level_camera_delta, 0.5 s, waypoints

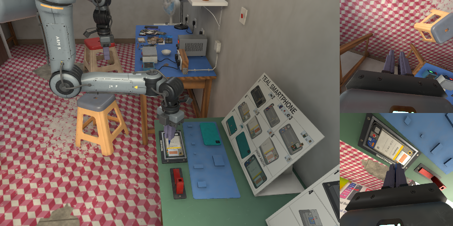R 17 630 738, 0 100 0, 77 0 -64, 7. L -326 530 1259, 0 100 -1, -31 1 95, 15. Base. Camera 721, 2 58 82, 100 -3 0

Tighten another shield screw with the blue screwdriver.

R498496501500389500493 L500500500 B500500500
